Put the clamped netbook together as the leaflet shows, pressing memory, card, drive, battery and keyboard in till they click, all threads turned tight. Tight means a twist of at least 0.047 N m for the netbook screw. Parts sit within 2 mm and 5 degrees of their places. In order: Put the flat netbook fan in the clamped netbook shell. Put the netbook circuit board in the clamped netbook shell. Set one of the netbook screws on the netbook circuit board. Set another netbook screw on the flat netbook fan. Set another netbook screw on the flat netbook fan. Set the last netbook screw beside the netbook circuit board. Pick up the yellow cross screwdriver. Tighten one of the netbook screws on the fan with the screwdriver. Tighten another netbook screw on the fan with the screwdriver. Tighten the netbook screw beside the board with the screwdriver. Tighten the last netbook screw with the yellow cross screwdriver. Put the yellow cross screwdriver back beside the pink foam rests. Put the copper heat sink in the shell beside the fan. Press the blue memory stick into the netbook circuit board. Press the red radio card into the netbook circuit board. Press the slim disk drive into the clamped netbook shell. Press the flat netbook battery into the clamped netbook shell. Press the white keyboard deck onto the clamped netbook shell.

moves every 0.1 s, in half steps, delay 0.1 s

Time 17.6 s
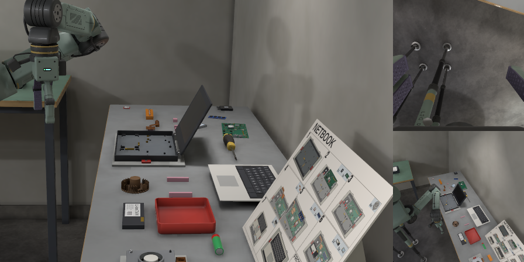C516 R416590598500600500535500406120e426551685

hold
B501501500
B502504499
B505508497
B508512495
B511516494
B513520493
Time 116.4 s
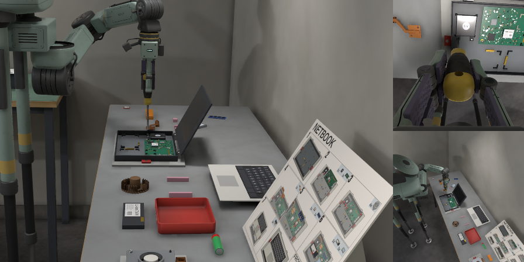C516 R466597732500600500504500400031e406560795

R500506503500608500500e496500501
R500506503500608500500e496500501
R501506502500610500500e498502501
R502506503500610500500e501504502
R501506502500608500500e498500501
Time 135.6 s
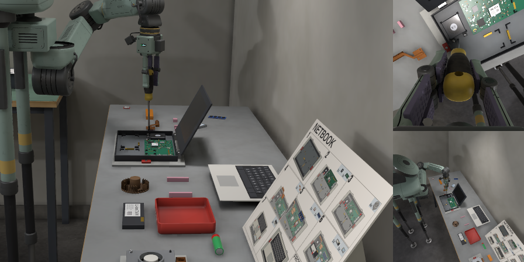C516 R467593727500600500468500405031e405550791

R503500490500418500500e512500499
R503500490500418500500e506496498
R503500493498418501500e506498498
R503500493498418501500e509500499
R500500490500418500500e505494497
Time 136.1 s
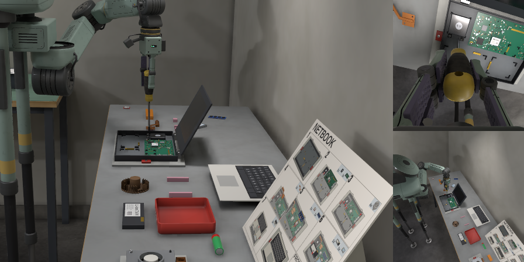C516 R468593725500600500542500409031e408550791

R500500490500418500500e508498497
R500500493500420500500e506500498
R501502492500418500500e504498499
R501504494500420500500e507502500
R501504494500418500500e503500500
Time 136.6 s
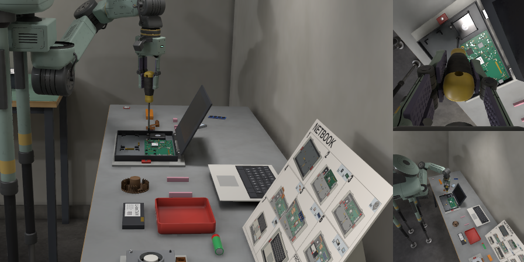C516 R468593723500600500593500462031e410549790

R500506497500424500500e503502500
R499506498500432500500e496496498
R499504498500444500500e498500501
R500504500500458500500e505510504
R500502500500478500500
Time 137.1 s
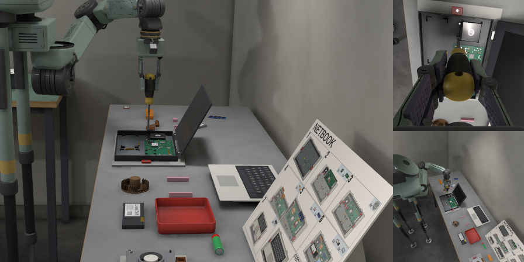C516 R468594722500600500597500523031e410549790

hold
hold
hold
R503502500
R502506499
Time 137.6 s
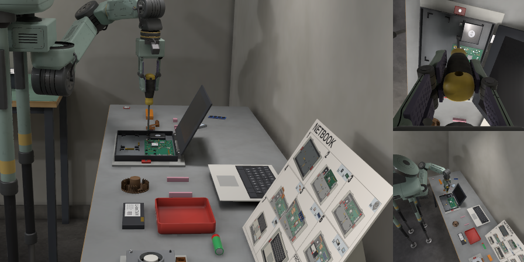C516 R468595722500600500596500529031e411550790

R500506500
R500506500
R500506500
R500508500
hold
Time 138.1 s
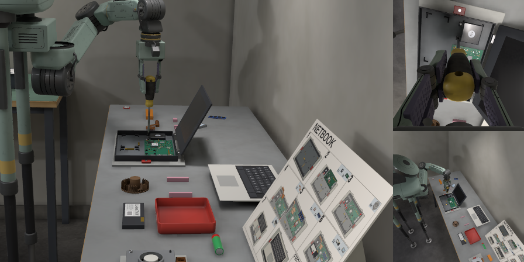C516 R468597722500600500596500529031e411551790

R500504500
hold
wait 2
R498504501499508498500
R498504501499546498500
R499504498500586500500
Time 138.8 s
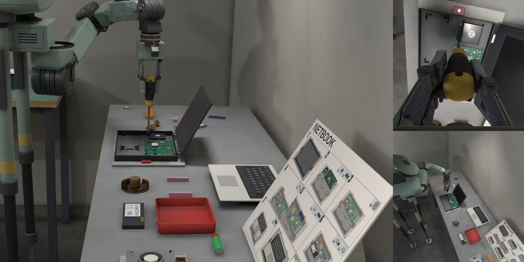C516 R468597722500600500597500523031e411551791

R499504498500608500500e537550510
R499504498500612500500e519528506
R499504498500612500500e506514505
R499504498500614500500e498502501
R501504502498610501500e488492501
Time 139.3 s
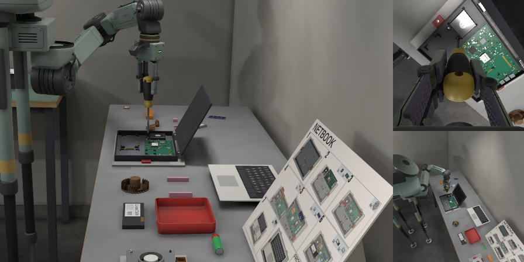C516 R467597722500600500573500432031e418560793

R498504504497610500500e488498501
R497504502499612498500e498510504
R500502500500612500500e502508503
R501502502500614500500e500502500
R500502500500614500500e497500502
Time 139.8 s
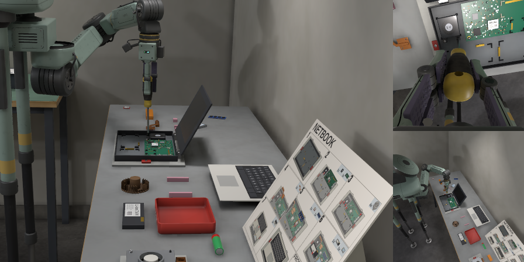C516 R467597723499600500481500402031e417560793

R500502503499614498500e491496501
R501502502500612500500e496498501
R501502502500612500500e498502501
R503502500500610500500e498500501
R500502503499610498500e497502500
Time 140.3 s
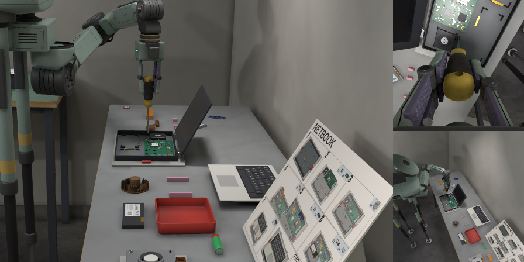C516 R467597723500600500406500466031e416560793

R501502502499612498500e501508502
R502502499500612500500e501502502
R503502500500612500500e499496498
R502502499500610500500e497496500
R502502499500612500500e499496498
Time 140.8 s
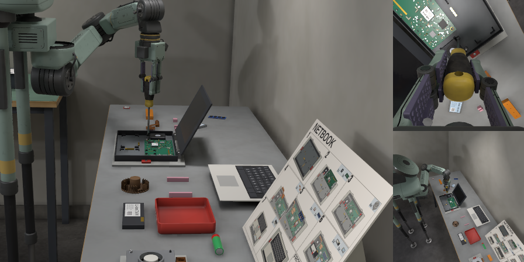C516 R468597723500600500423500563031e416560793

R503502498500612500500e504504502
R502502499500610500500e504506502
R500502497500612500500e501502502
R500502497500612500500e507512503
R503502500498612501500e510516503
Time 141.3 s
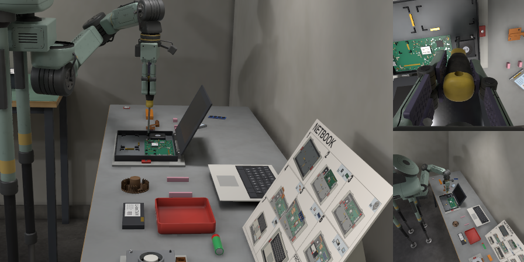C516 R468597723500600500514499599031e417560793

R503502500498604501500e518528504
R497502500499566498500
R497502500
R502502499500504500500
hold
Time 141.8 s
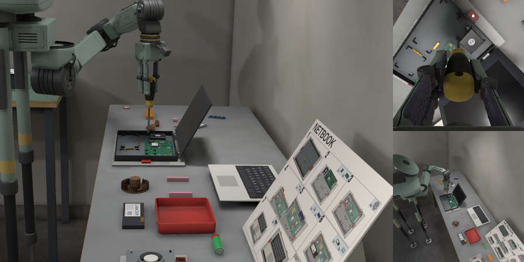C516 R468597723500600500568500574031e420565794

hold
R500496500
R498490501499492498500
R500492500500454500500e478466496
R500496500500416500500e461446494
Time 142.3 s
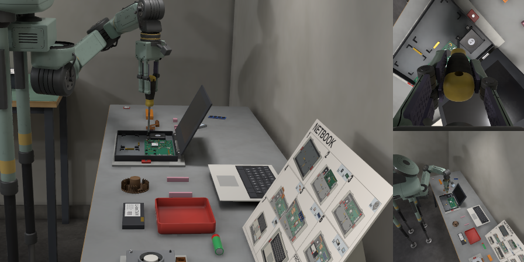C516 R468596723500600500564500577031e420565793

R500498503500396500500e452436488
R501498502500394500500e451436486
R498498501500394500500e470460489
R500500503500394500500e489490498
R500500500500396500500e502508506
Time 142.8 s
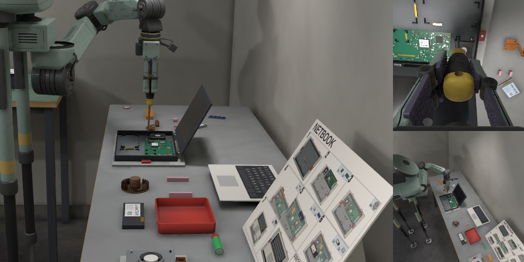C516 R468596723500600500475500597031e410550790

R498500501500394500500e500504503
R498500501500396500500e496500501
R497500500500392500500e498502501
R497498500500392500500e501502502
R497498500500396500500e496496498
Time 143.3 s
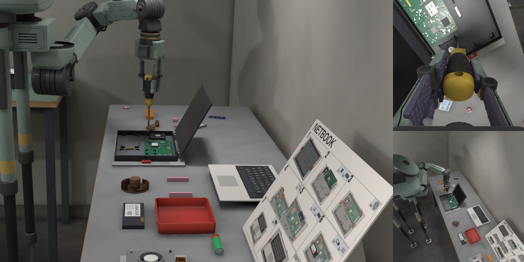C516 R467596723500600500406500533031e410551791

R497500500500394500500e493492497
R497500500500392500500e499498498
R499500498500394500500e507508503
R500500497500394500500e507508503
R500500500498394501500e500498497
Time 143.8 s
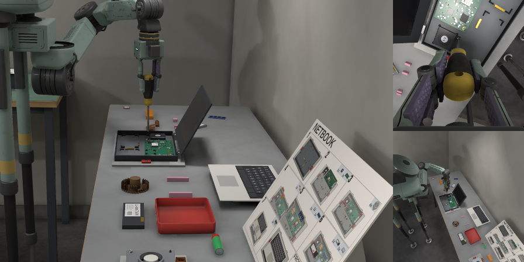C516 R467596723500600500420500440031e410551791

R500500500498394501500e496494498
R500500497500392500500e502498499
R500500497500394500500e508506501
R500498497500392500500e508506501
R502498499500394500500e502498499
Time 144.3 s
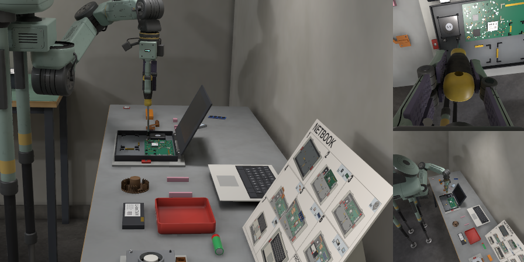C516 R467596722500600500505500400031e410551791

R502500499500394500500e498494497
R502500499500400500500e503502500
R500504500500438500500e507508503
R500508500
R500508500500496500500
